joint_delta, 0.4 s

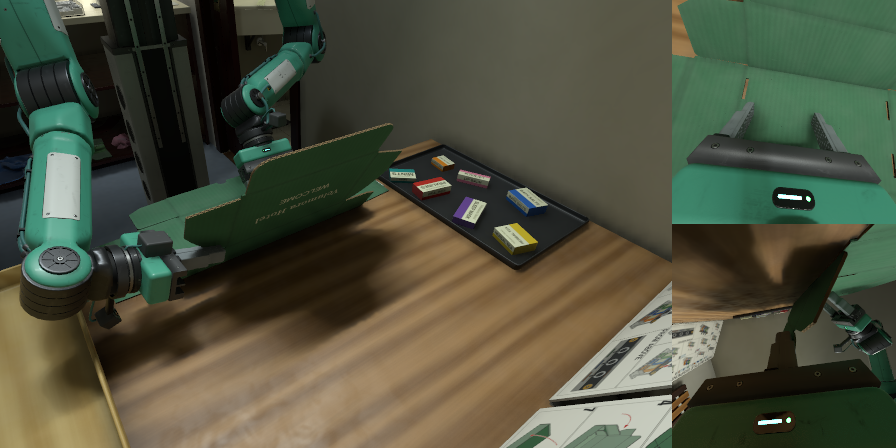R joints 24 -2 18 56 58 -104 72, 586 -129 839, -9 95 -31, -100 -9 0, 0. L joints -2 18 -51 103 -27 -64 62, 441 68 779, 67 1 -74, 1 -100 0, 86. Torso joints 795. Base. Camera 1086 -278 1279, -64 48 -61, 58 81 4

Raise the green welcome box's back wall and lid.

R394522418635613507560500 L502500498493511503495501 B500500500
